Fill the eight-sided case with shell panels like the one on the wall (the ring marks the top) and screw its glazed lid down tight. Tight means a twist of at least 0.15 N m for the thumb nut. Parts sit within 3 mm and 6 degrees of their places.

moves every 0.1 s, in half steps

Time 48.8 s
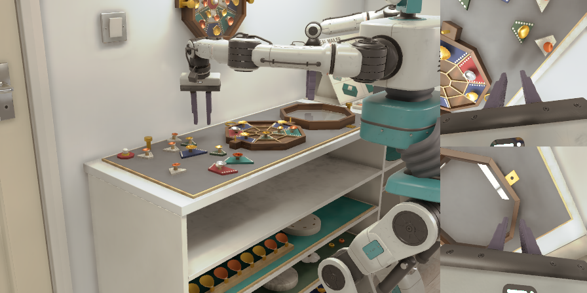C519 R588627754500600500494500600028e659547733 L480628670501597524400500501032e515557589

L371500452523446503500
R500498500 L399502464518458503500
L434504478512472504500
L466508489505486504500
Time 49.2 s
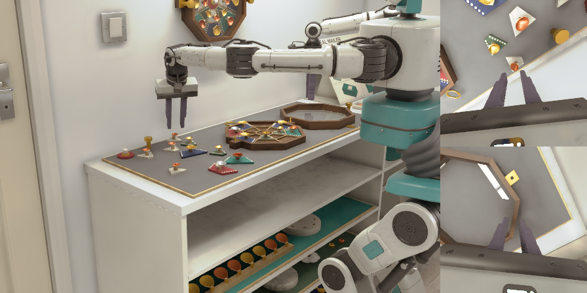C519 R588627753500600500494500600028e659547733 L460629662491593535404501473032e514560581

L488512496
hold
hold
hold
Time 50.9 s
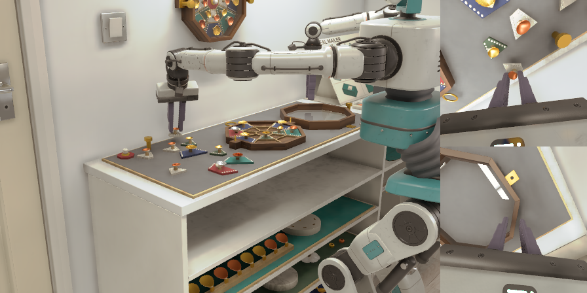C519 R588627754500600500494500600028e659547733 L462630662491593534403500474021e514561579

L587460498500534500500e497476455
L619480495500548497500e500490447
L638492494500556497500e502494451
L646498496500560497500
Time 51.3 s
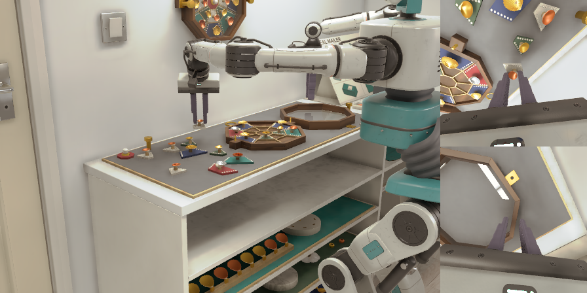C519 R588627753500600500494500600028e659547733 L486624661502593536400499507021e514557568

L652500495500562497500
L652502495500564497500
L652502495500562497500
L649500495500560497500e499496514
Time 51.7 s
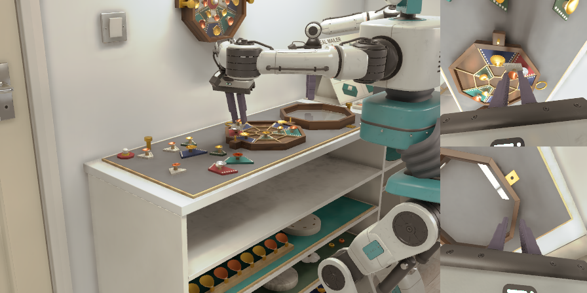C519 R588627753500600500494500600028e659547733 L519624660518594531414499552021e514558565

L636500496501556498500
L618500497501550498500
L585502497498534499500
L550500497498520499500
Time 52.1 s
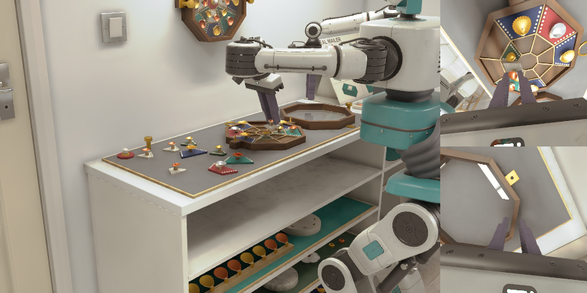C519 R588627754500600500494500600028e659547733 L545624659527594522438499578021e514557570

L523504500
L507510500
L500516500
L499520502500502500500
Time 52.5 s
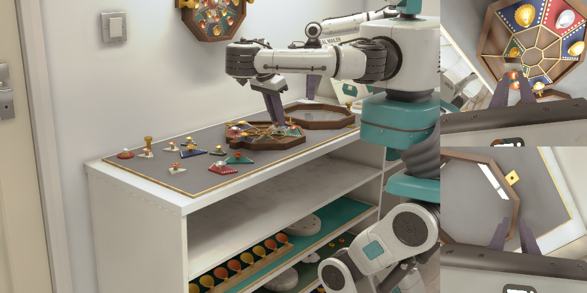C519 R588627753500600500494500600028e659547733 L548626659529593521441500581021e514558571

L499516502
hold
hold
hold
L498506499
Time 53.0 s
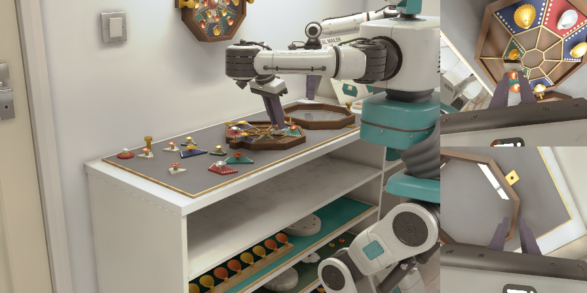C519 R588627754500600500494500600028e659547733 L548628659529593521442500581021e514559571

L500514500
L500518500
L500516500
L500514500
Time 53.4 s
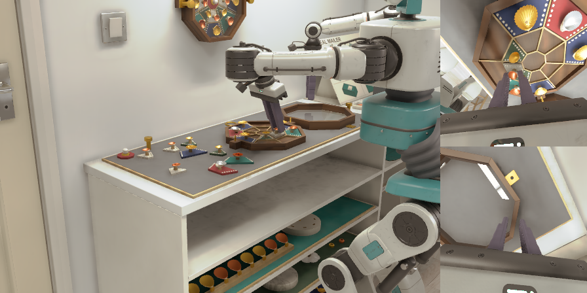C519 R588627754500600500494500600028e659548733 L547631659529593521441500581021e514561572

L500510500500500500510
L500506500500500500506
hold
hold
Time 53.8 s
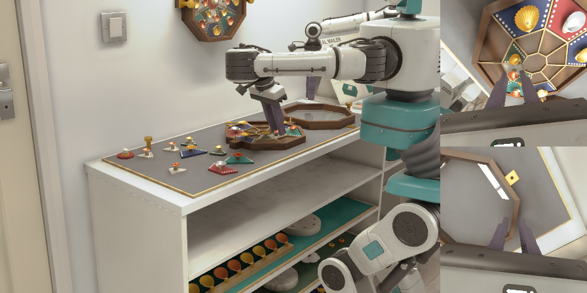C519 R588627754500600500494500600028e659548733 L547633659529593521441500581031e514562572

hold
hold
L500498500
L500488500
L500478500
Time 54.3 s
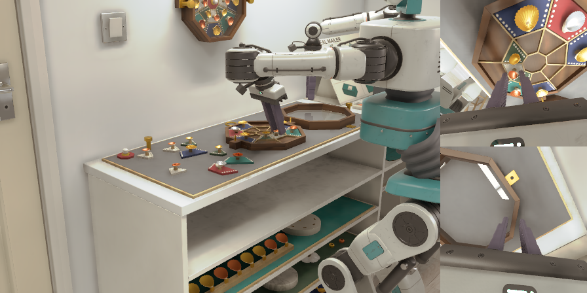C519 R588627754500600500494500600028e659548733 L547633659529593521442500581027e514561572

L498478499
L496486495
L486494479498506503500
L470498457494516508500e501488476
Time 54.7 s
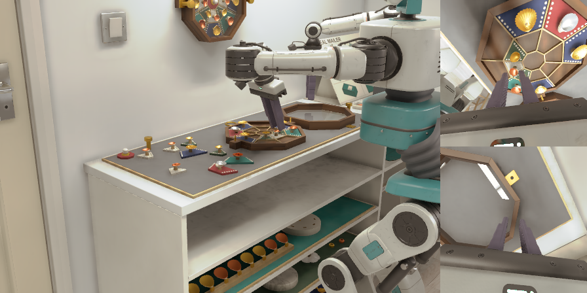C519 R588627754500600500494500600028e659548733 L546629657528594520443500582027e514560570

L448500426492526514500e503484452
L429500398491536518500e507488438
L417502382490542523500e513494420
L412500375491544526515e520494415
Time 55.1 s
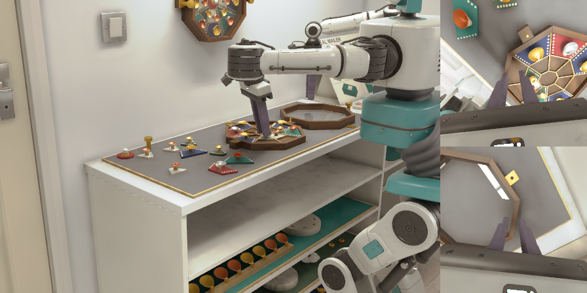C519 R588627754500600500494500600028e659547733 L531629636519598508465499594027e515557556

L415500378491542526500e527498412
L421500390493538522500
L440504414495530519500
L461506443498520513500
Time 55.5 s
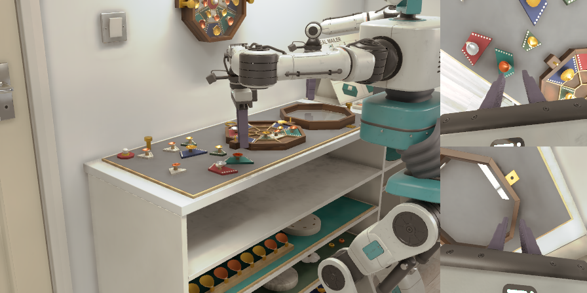C519 R588627753500600500494500600028e659548733 L515629613503600501493499600042e522558538

L479508471498510506500
L492510491498504503500
L498508499
hold
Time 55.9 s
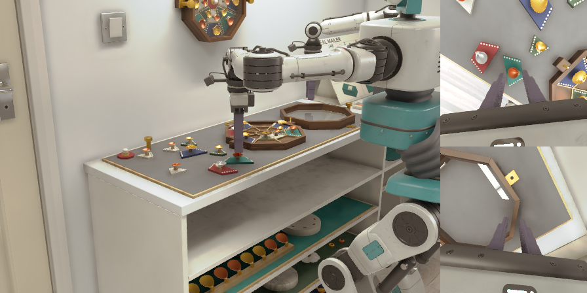C519 R588627754500600500494500600028e659547733 L512631609500600500498500600042e523559535

hold
L499516502
L496530502500498500500
L496528502
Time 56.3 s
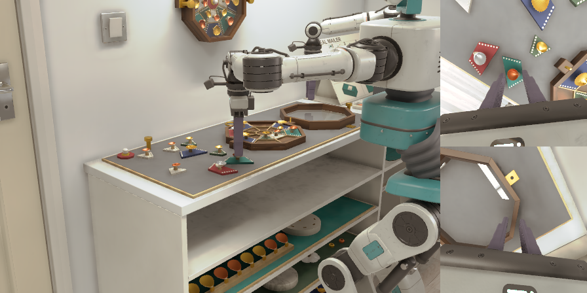C519 R588627754500600500494500600028e659547733 L512634609500600500497500600042e523559535

L499518502500500500483
L500510500
hold
hold
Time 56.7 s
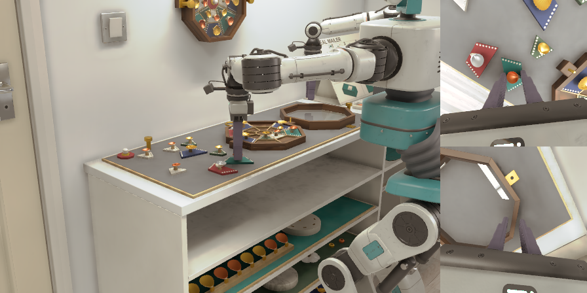C519 R588627753500600500494500600028e659547733 L512637609500600500497500600032e523560536

hold
hold
L500498500
L500486500
L502470501
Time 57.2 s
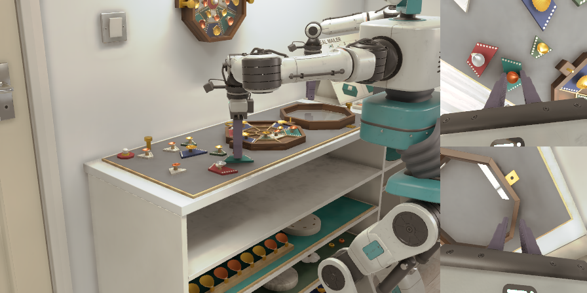C519 R588627754500600500494500600028e659547733 L512634609500600500497500600031e523560536

L507464508
L515466519
L534480548
L555494580e468486576
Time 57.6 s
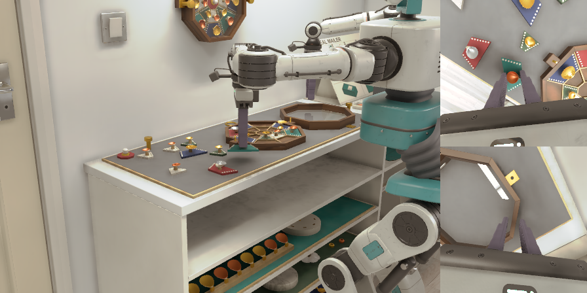C519 R588627753500600500494500600028e659547733 L517629617500600500497500600031e521558540

L574500604e463484602
L583498613e468488624
L572500600e480494613
L555500577503502500500e492496587
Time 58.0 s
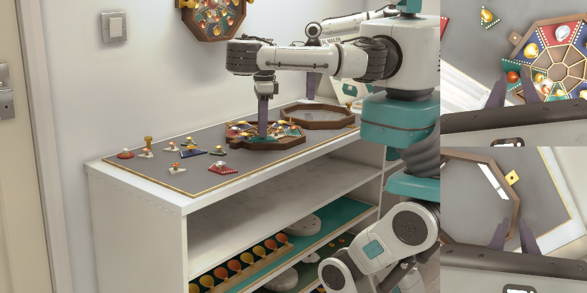C519 R588627754500600500494500600028e659547733 L533629640500600499498501600031e514555566

L533500545e498498549
L514500518
L504500505501500498500
hold
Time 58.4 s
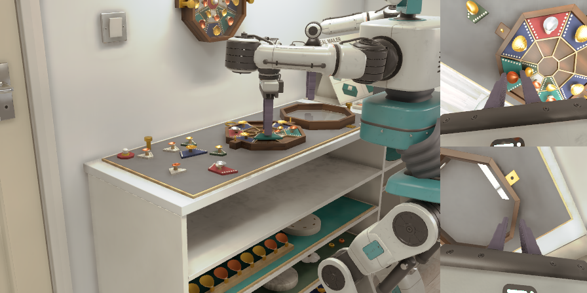C519 R588627753500600500494500600028e659547733 L537629644500600500498500600031e514555572

hold
L498508499
L498514499
L500514497
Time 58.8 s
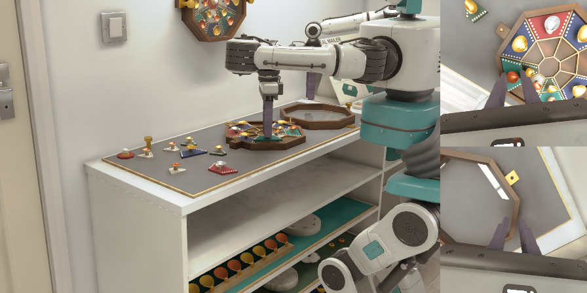C519 R588627754500600500494500600028e659547733 L536631644500600500498500600031e514556572

L499512494
L501514496
L500514500500500500510
L500510500500500500506
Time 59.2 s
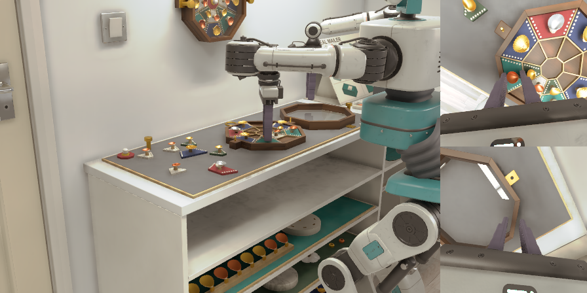C519 R588627753500600500494500600028e659547733 L536633643500600500498500600031e514557572

L500504500
hold
hold
hold
L500498500
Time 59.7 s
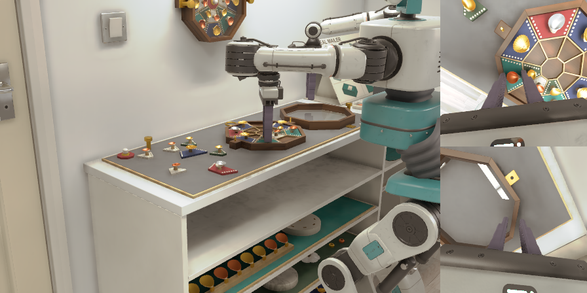C519 R588627754500600500494500600028e659547733 L536634643500600500498500600037e514557572

L500488500
L500478500
L500478500
L495484496
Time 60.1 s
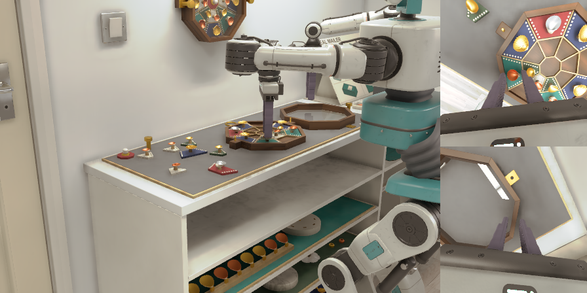C519 R588627754500600500494500600028e659547733 L536630643500600500498500600037e514556572

L481492485500496500500
L463498472500490500495
R500500500 L435500450500484500500
L412500431500478500500e512500411
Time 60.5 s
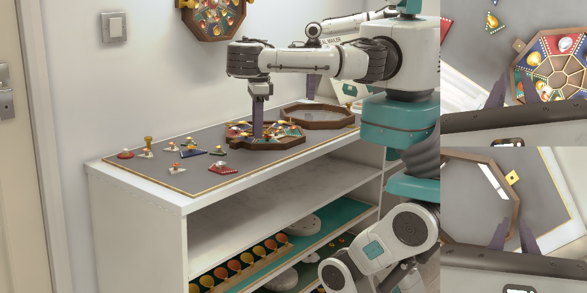C519 R588627754500600500494500600028e659547733 L525629635500600500489500599032e514556563

L397500417500474500500e519498409
L388500413500470500500
L385502410499470502500
L386502409499472502500
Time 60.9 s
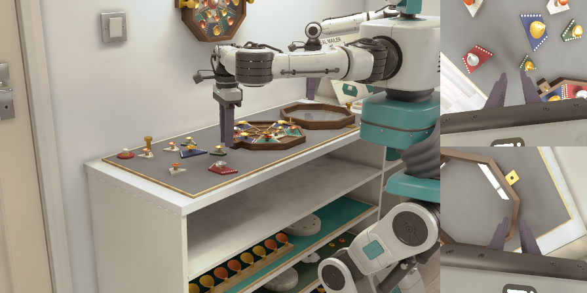C519 R588627754500600500494500600028e659547733 L501629615500600501467499595032e519557544

L385500410499472502500
L387500411499470502500
L393500416499472502500
L402500423499476502500e504494498
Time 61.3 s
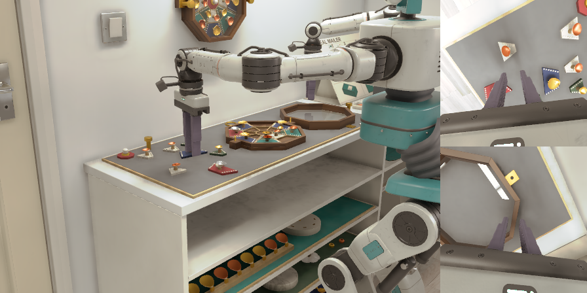C519 R588627754500600500494500600028e659547733 L477629596501600501448500585032e523559536

L427502444499482502500
L451504465499488502500
L475508483499494502500
L491510496499498502500
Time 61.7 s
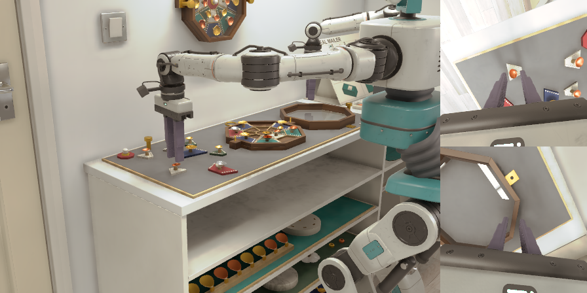C519 R588627754500600500494500600028e659547733 L468630588501600501441500581032e522558537

L499508502
hold
hold
hold
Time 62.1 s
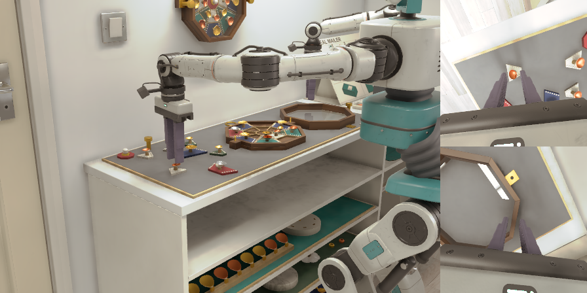C519 R588627754500600500494500600028e659547733 L467631588500600500441500581032e522558537

L500514500500498500500
L503528500500496500500
L503530500
L501520498500498500483
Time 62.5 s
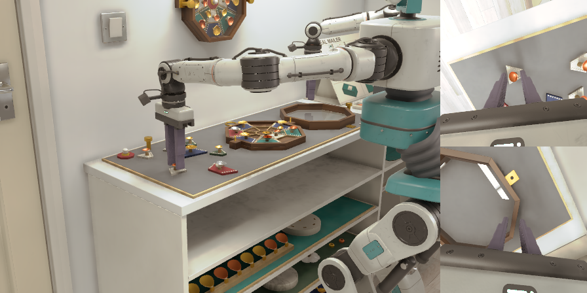C519 R588627754500600500494500600028e659547733 L468636588500600500440500580032e522559537

L500510500
hold
hold
hold
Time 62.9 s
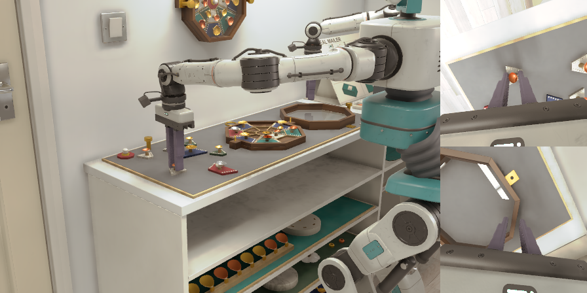C519 R588627754500600500494500600028e659547733 L468637588500600500439500579021e522560537

hold
L500496500
L500484500
L502470504500502500500
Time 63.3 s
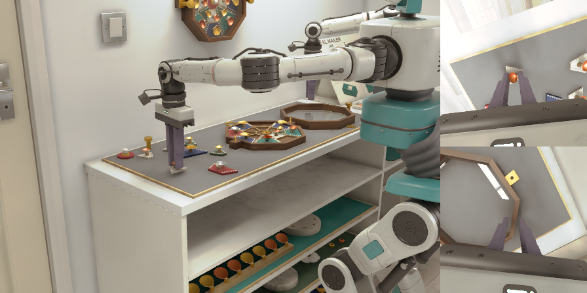C519 R588627754500600500494500600028e659547733 L468635588500600500439500580021e522560537

L514454518500510500500
L531446536500522500500
L554452561500536500500
L573466586500550500500
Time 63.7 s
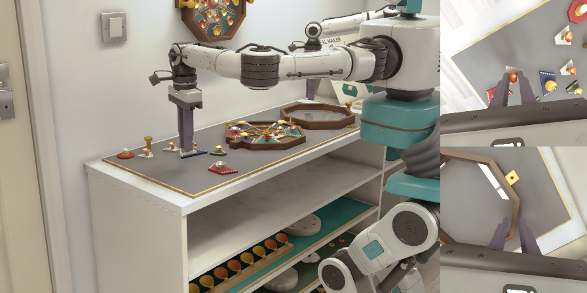C519 R588627754500600500494500600028e659547733 L477624599499600500458499591021e522558538

L585484600498560499500e484488538
L590496606500562497500e480486550
L592500610501564498500e477490563
L595500610501564498500e478490571
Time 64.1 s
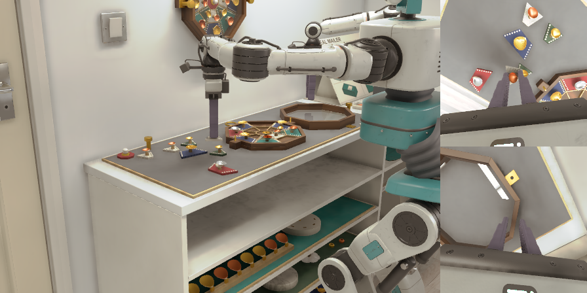C519 R588627754500600500494500600028e659547733 L497623623500600500505500600021e518555548

L595500610501564498500
L593500609501564498500
L590500606501562498500
L585500600501558498500
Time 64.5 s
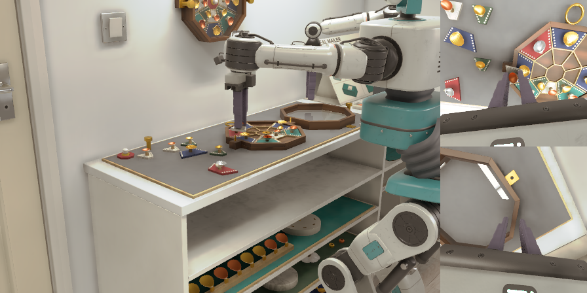C519 R588627754500600500494500600028e659547733 L517623647500600499552501586021e514554569

L570500580501546498500e503492582
L549502557502534501500
L526510532502520501500
L510520513
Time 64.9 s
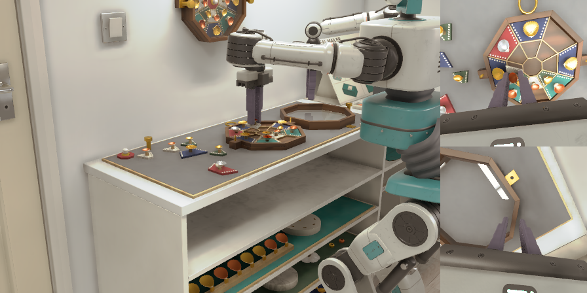C519 R588627754500600500494500600028e659547733 L527625657500600499569501572021e515553583

L500526503501502498500
L500526500
L500518500
hold
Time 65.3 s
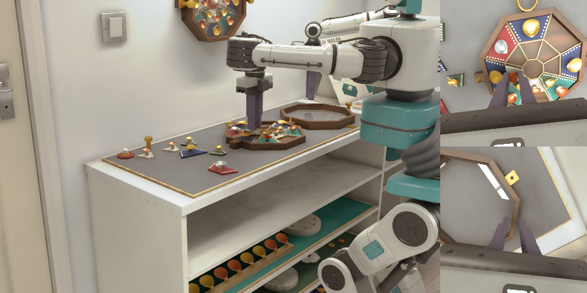C519 R588627754500600500494500600028e659547733 L527629658500600500570500572021e514556584

hold
hold
L498508499
L498516499
L498518499
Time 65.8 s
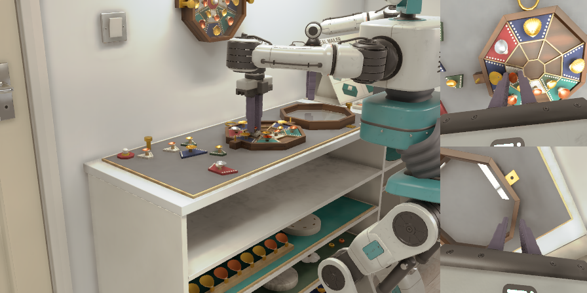C519 R588627754500600500494500600028e659547733 L527631658500600500570500572021e514557584

L500516500
L500514500
L500510500500500500510
L500506500500500500506
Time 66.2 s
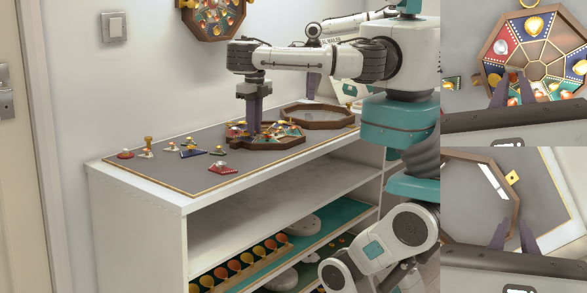C519 R588627754500600500494500600028e659547733 L527634657500600500570500572021e514558584

hold
hold
hold
hold
L500496500
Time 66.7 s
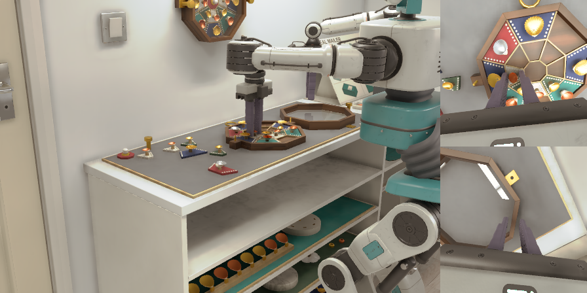C519 R588627754500600500494500600028e659547733 L527634657500600500570500572027e514558584

L500484500
L500472500
L494466495500504500500
L481468488500510500500
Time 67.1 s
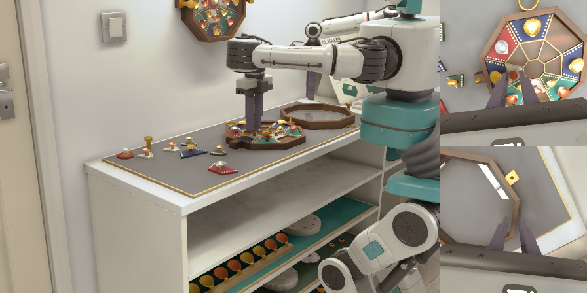C519 R588627754500600500494500600028e659547733 L526629657500600500571500571027e514556583

L453480472500524500500
L427494454500540500518e496496449
L400500437500554500500e497498438
L380500426500566500500e500502430
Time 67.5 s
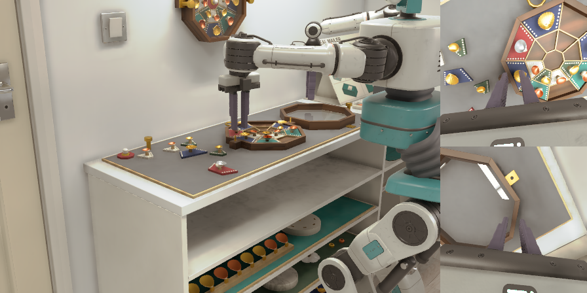C519 R588627754500600500494500600028e659547733 L511626648500600500588500548027e514555573

L372502420500570500500e503504440
L374502422499568502500
L391500432499560502500
L416500446499550502500
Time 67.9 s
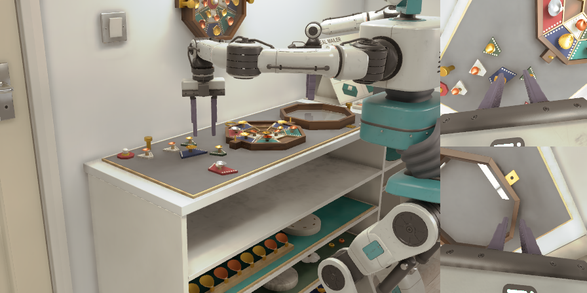C519 R588627754500600500494500600028e660548733 L487627633501600500600499506045e514557562

L445504466500532503500
L472510484500516503500
L489516494
L497520500499502502500
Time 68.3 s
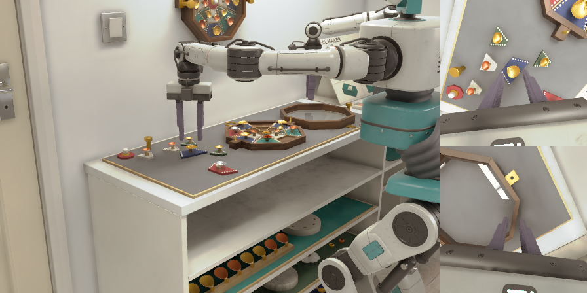C519 R588627754500600500494500600028e660547733 L476628626500600500599500485045e514558561

L500514500
L502506501
hold
hold
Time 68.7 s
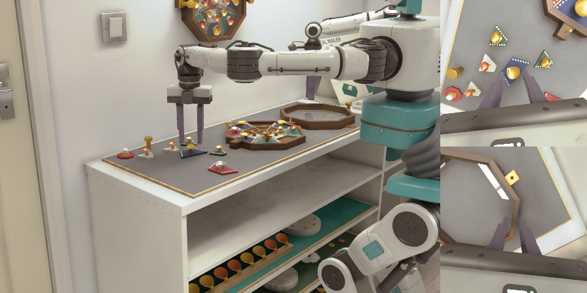C519 R588627754500600500494500600028e659548733 L476631626500600500599500484045e514559561

L500510503500494500500
L502518504500490500500
L502522501500492500500
L500520500
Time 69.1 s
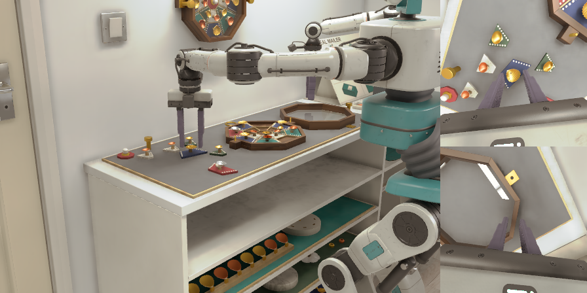C519 R588627754500600500494500600028e659548733 L477635626500600500599500490045e514560562

L500516500
L500512500500500500483
L500506500
hold
